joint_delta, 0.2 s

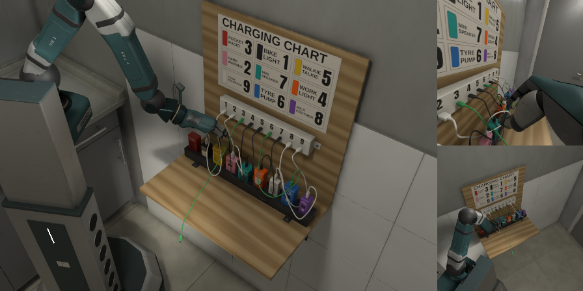R joints 90 29 133 -43 41, 98 -538 1089, 40 -47 -78, -52 -82 23, 15, tips 15 26 124, 15 68 125, 6 44 74. Torso joints 784. Base. Camera -938 -706 1989, 73 12 -67, 16 -99 0

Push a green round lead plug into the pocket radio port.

R502500500500500499t500499500i500499500m500500500 B492500508
